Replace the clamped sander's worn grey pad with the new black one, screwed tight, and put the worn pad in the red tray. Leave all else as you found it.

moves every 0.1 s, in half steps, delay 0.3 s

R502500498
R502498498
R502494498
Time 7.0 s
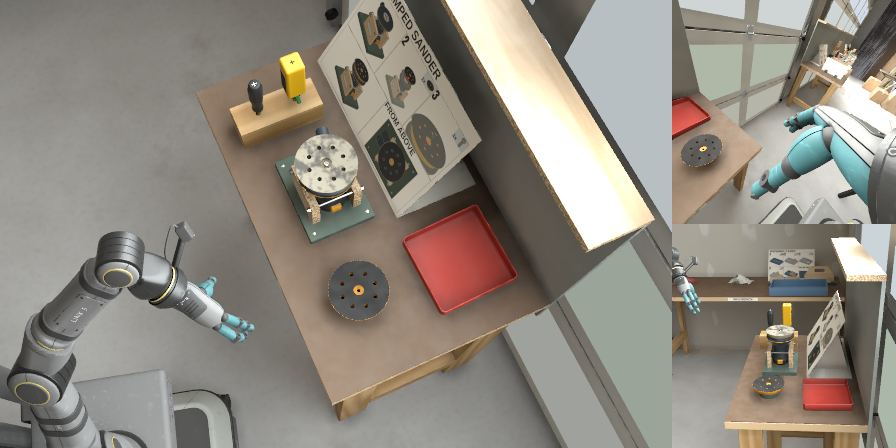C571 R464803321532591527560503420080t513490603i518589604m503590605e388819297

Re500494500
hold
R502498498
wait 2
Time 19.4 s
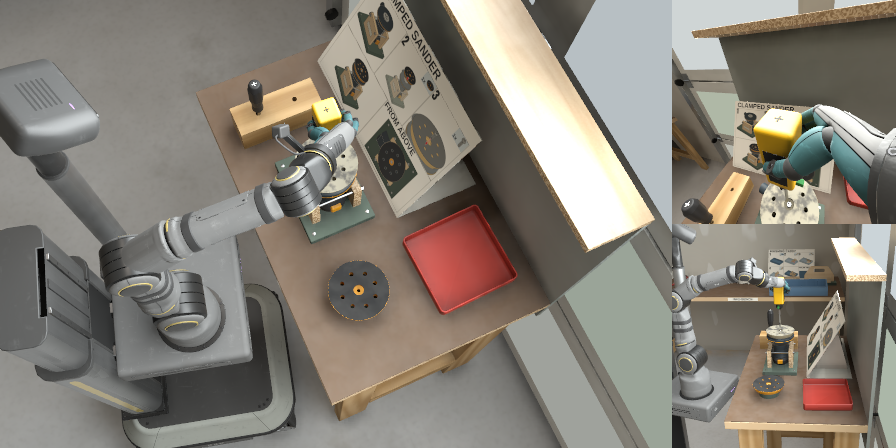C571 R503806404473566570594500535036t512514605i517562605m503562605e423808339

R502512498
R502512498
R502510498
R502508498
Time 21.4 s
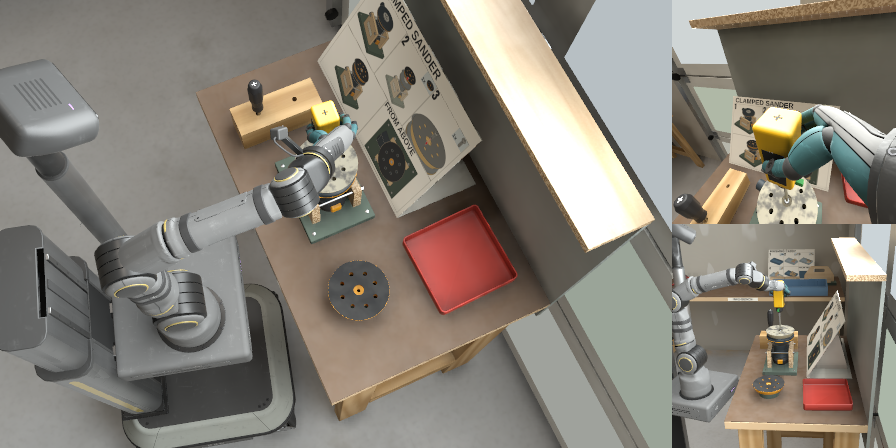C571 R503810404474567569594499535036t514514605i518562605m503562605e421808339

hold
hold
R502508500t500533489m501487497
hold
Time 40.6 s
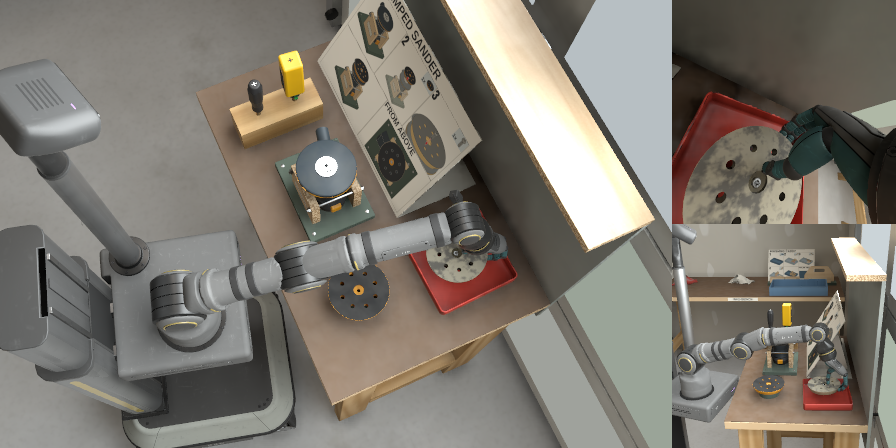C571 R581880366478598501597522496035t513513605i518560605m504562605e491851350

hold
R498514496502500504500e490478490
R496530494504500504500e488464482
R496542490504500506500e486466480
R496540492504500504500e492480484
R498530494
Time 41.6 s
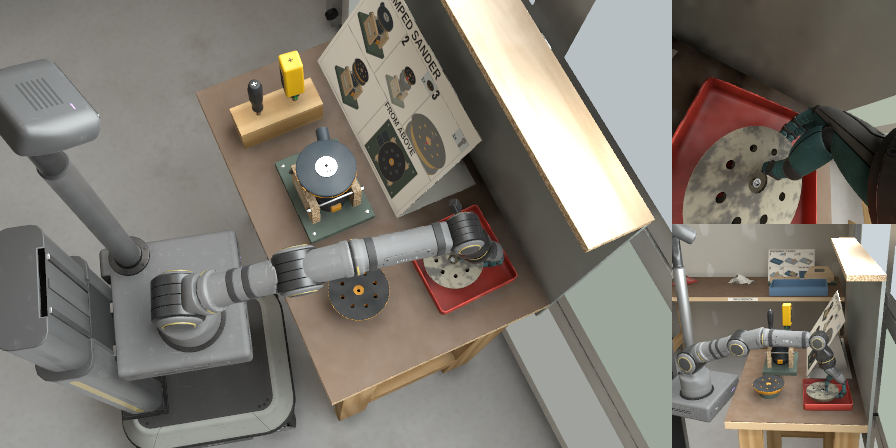C571 R580887365475597503597525497035t513513605i518560605m504562605e490846347

hold
hold
hold
hold
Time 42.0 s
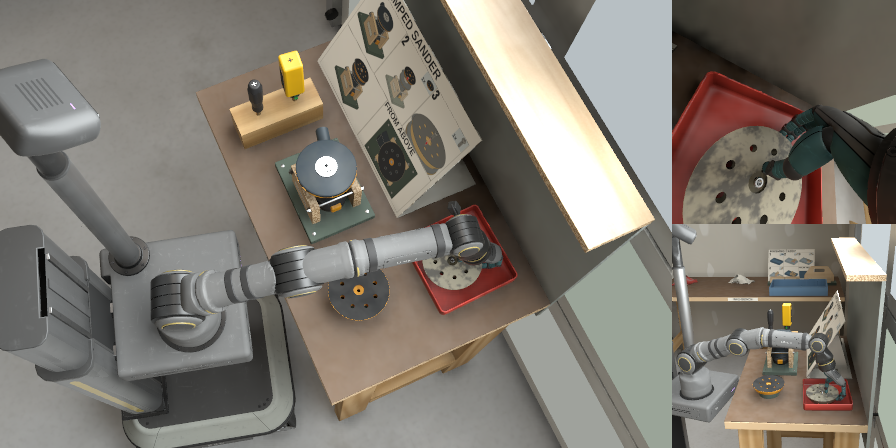C571 R580889365475597503597525497035t513513605i518560605m504562605e489845346

R498498500
hold
hold
hold
hold
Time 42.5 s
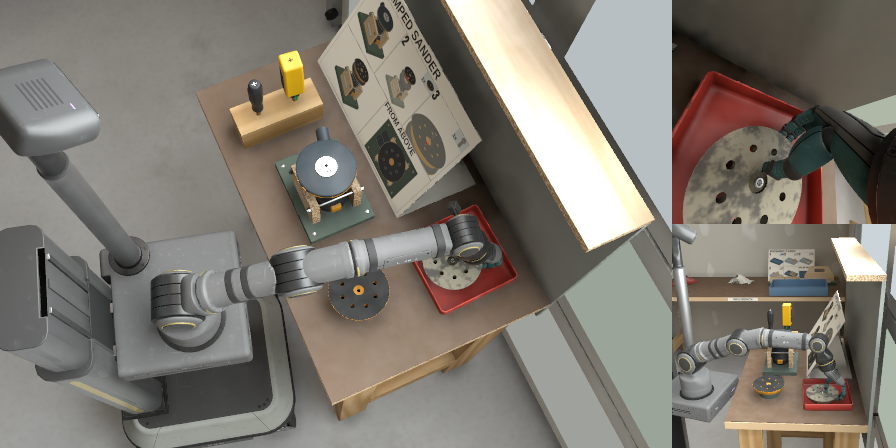C571 R580889365475597503597525497035t513513605i518560605m504562605e490845346

R500500500t501515497i500493499m500496499
Rt501514498
R502500500t501511498i500496499m500498499
R502500498t500504499i500502500m500501500
Rt500499500i500505500m500504500
Ri500505500
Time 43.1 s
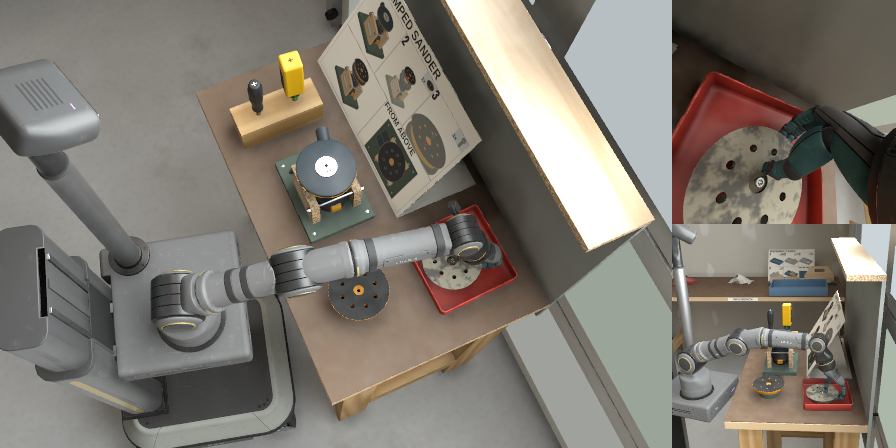C571 R580889365475597503597525497036t513513605i518561605m504562605e489845346

Ri500504500m500503500
R500498500t500499500i500502500m500501500
R500488500t500499500
R500476500502500498500
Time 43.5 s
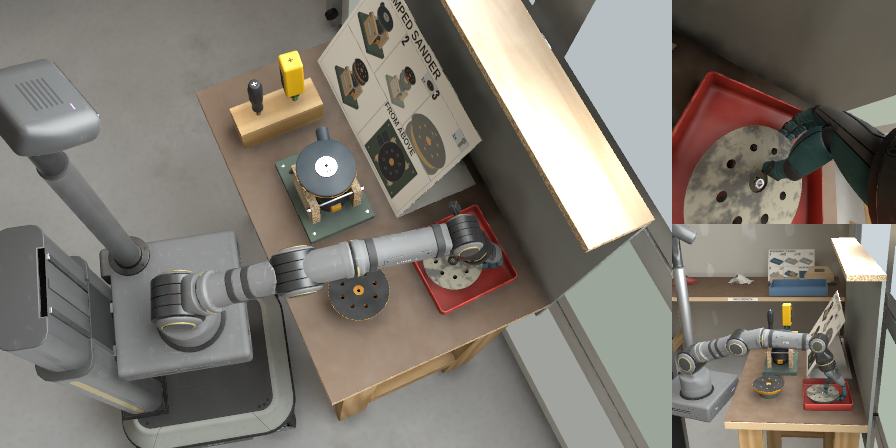C571 R580889365475597503597525497040t513513605i518565605m504566605e490845346

R498462498502500494500
R498454498502500490500
R498464498
hold
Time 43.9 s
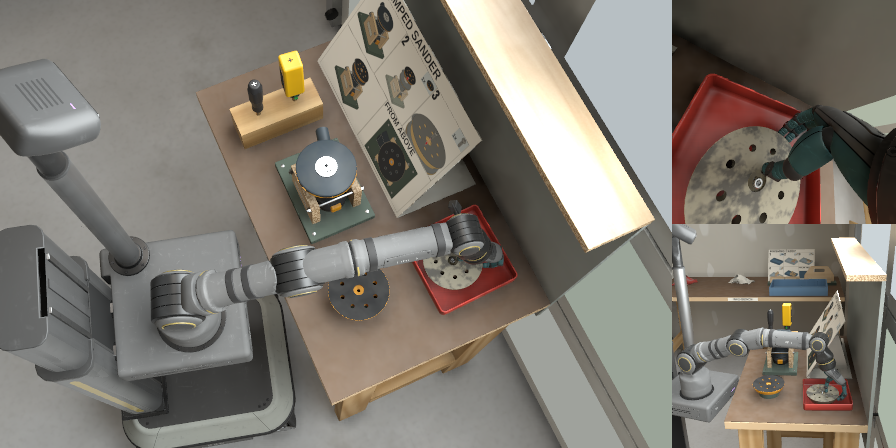C571 R580888365475597503597525497042t513512605i518567605m504567605e490846347

R500494500500500498500
R500498500
hold
hold
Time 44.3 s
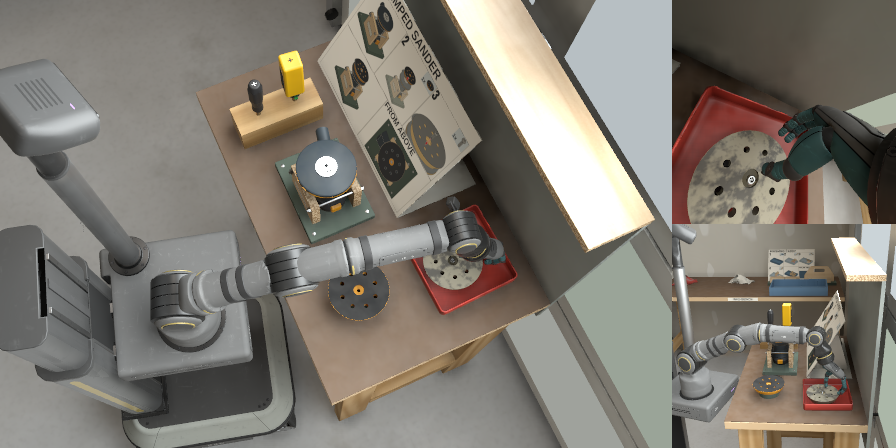C571 R580882365479598504598521497043t513512605i518567605m504567605e488841346

R476494488500504500500i500501500m500501500
R446486477500506498500t500498500i500503500m500502500
R413476462498512498500
R393474456498514498500t500497500m500502500
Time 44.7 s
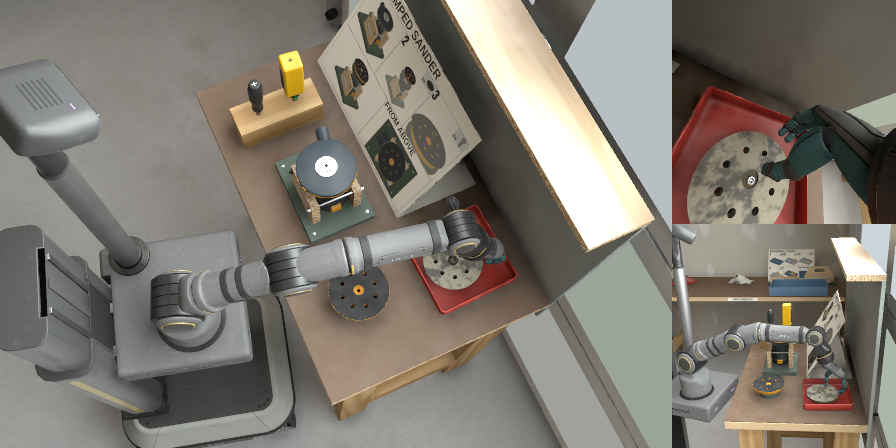C571 R580882365480598504598520497043t513512605i518567605m504567605e487841346

R385476452498516498500t500497500i500502500m500503500
R383478452498518498500i500502500
R381480452498520498500t500496500i500504500m500504500
R381482454498522498500t500497500i500502500m500502500
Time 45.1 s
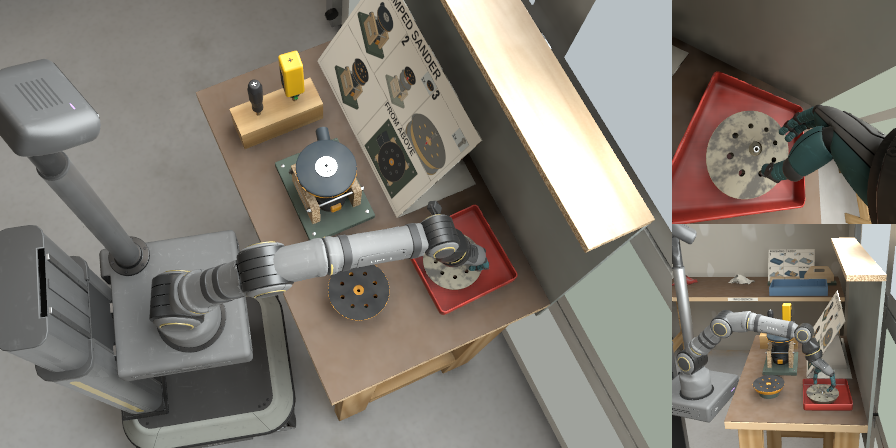C571 R568879360482598504598519491047t513510605i518569605m503569605e474824342

R381488452498524498500t500496500i500504500m500504500
R385494454496526498500
R403502462496528498500i500502500m500502500
R425508473496526498500
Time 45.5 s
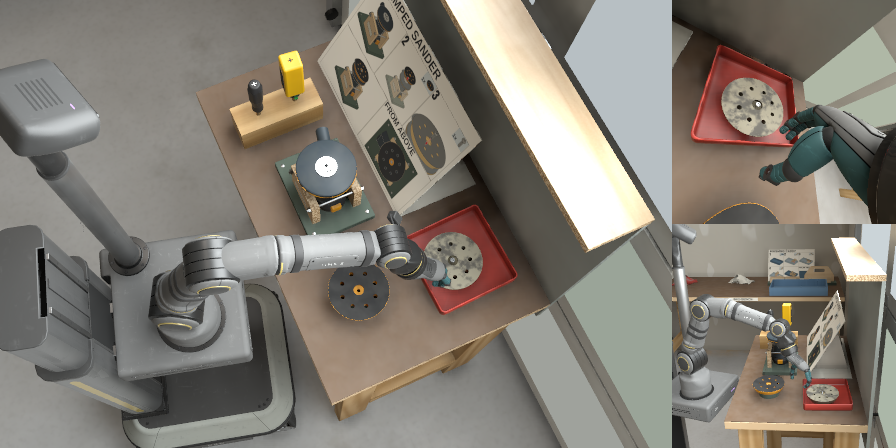C571 R548875352485599505597516480054t513506605i518573605m503573605e452811340

R456508483
R482504494498508500500
hold
R502500500
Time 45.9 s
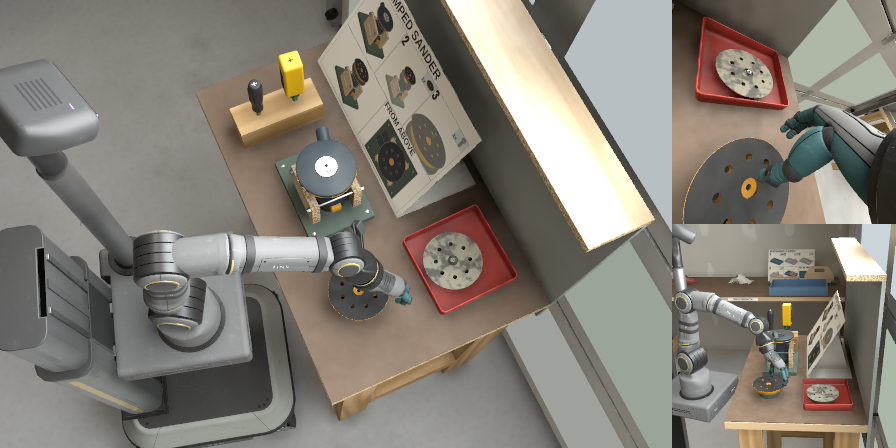C571 R530875345489599506593513464059t513504605i518575605m503575605e434808341

hold
R502502498
R504516498
R508532498
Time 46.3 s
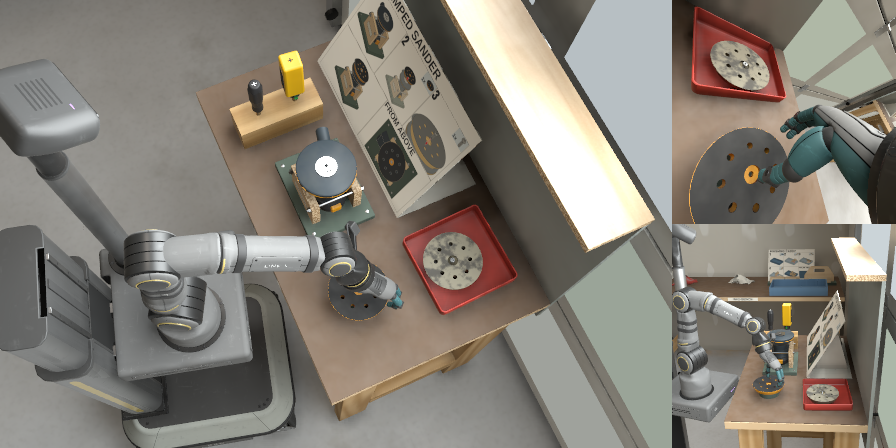C571 R527876344489599505591512461059t513504605i518575605m503575605e432808341

R506540498
R506534498
R502522498
hold
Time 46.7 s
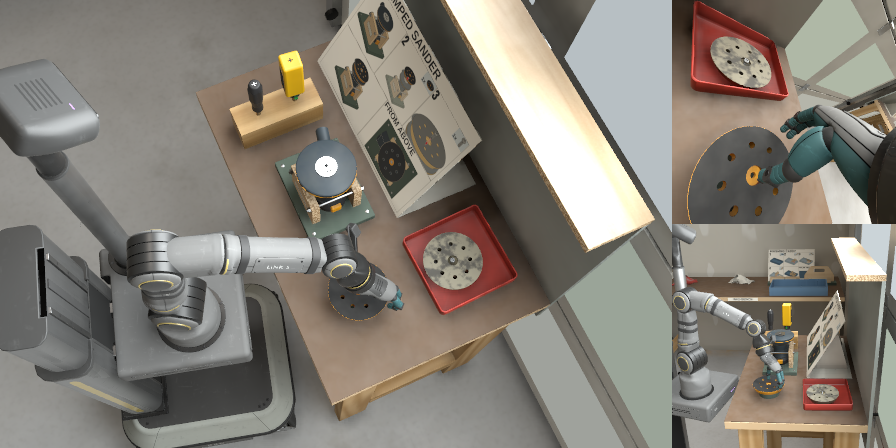C571 R528879344489599505591512461059t513504605i518575605m503575605e433808341

hold
Rt500502500i500497500m500497500
Rt500507500i500491500m500492500
Rt500511500i500487500m500488500
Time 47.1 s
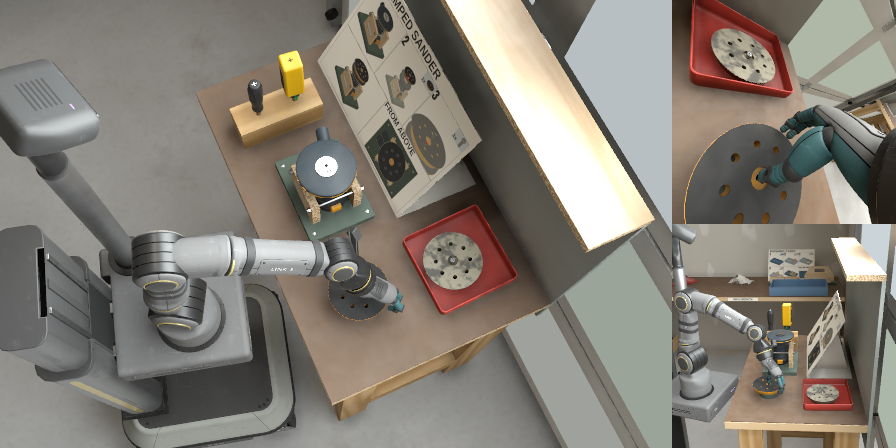C571 R528883344489599505591512461059t513504605i518575605m503575605e435808341

Rt500511500i500488500m500488500
Rt500506500i500489500m500488500
Rt500504499i500498499m500500499
Rt501512499i499496499m500500499
Rt501517498i499493498m500498498
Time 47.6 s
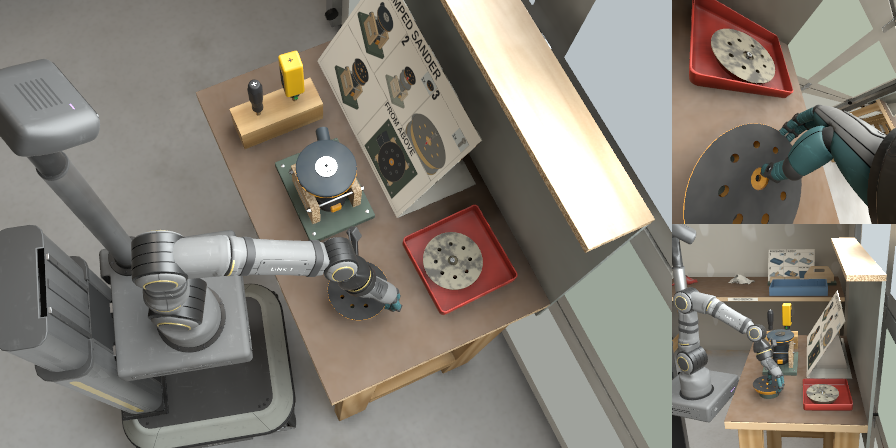C571 R528883344489599505591512461042t513510605i518565605m503565606e435808341

hold
Rt501518497i500488498m500493498
hold
Rm500493499
hold
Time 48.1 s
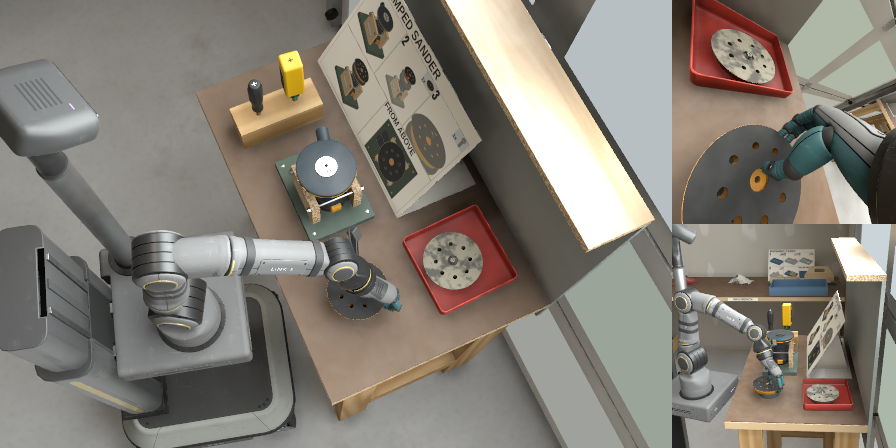C571 R528882344488599505591513461038t513513605i517563605m503564605e435808341

hold
R500482500
R498460502
R490426508
R480400518500500500500
R469382527
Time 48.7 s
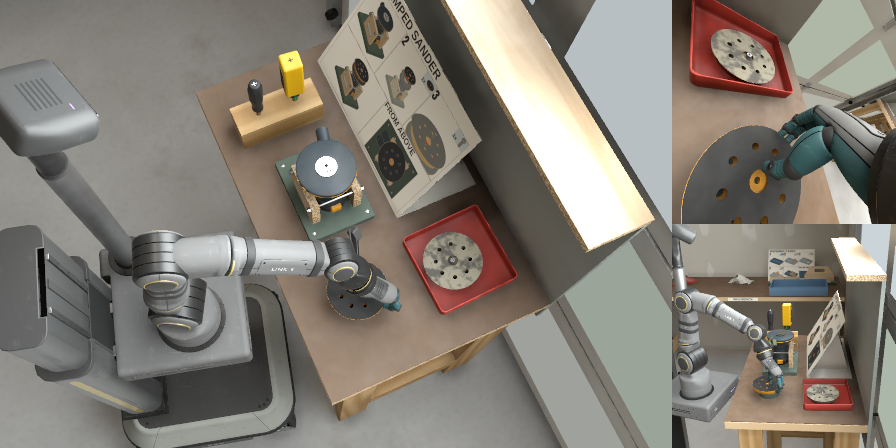C571 R528882344488599506591513461036t513513605i518562605m503563605e435808341

R463376537502500502500
R461378543
R459382551502500504500
R457392563
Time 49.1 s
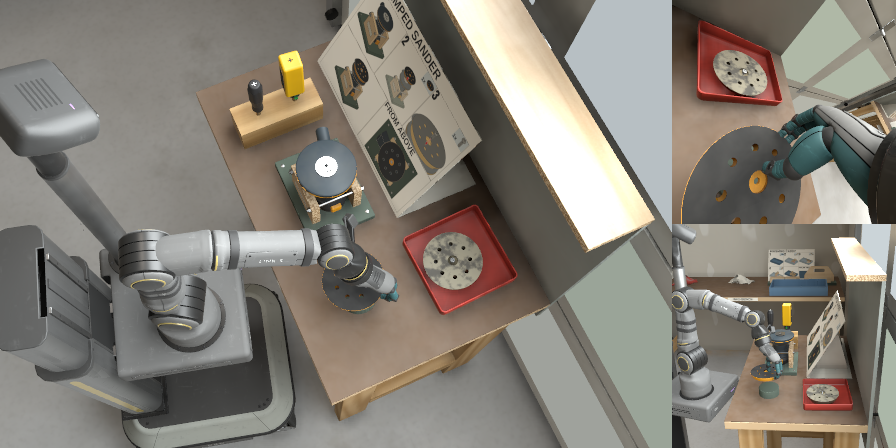C571 R526867346489599505591512461036t513513605i518561605m503563605e429808341

R454402577502500506500
R456426595
R462452611502500506500
R474488624502500506500
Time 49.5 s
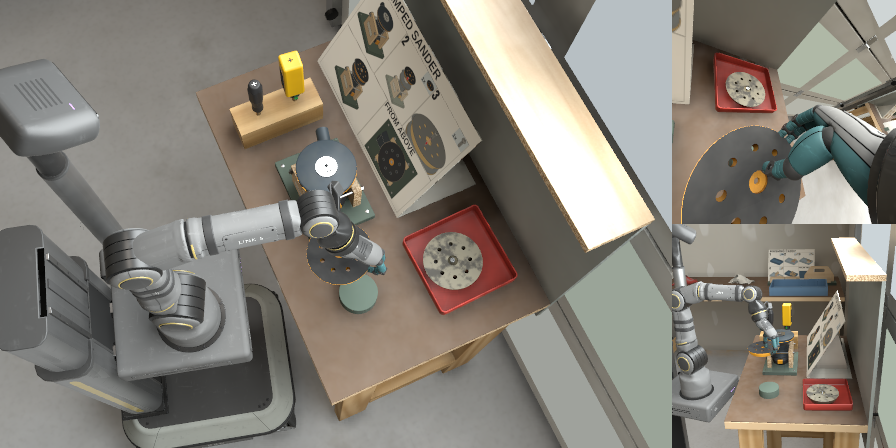C571 R518847355488599506591513461036t513513605i518561605m503563605e424808342

R485514628
R501534628502498504500
R510542620502498504500
R514546598
